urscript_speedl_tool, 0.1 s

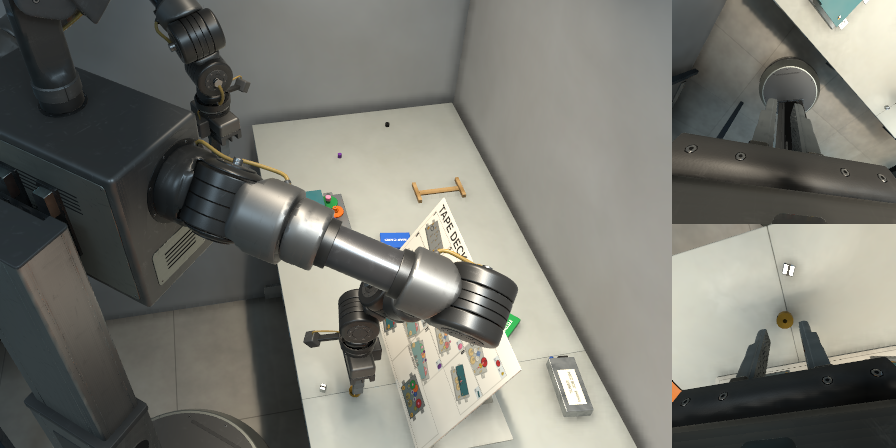R 50 1174 711, 0 100 0, -19 0 98, 37. L -232 917 1083, 0 100 0, 65 0 -76, 19. Base. Camera 1231, 1 72 70, 100 -1 0

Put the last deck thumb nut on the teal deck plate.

speedl(in_tool([-0.009, 0.010, 0.092, 0.00, 0.00, 0.00]), a=5) # right
rq_move(170) # right
speedl(in_tool([0.000, 0.000, 0.000, 0.00, 0.00, 0.00]), a=5) # left
rq_move(212) # left
set_base([0.000, 0.000, 0.00])
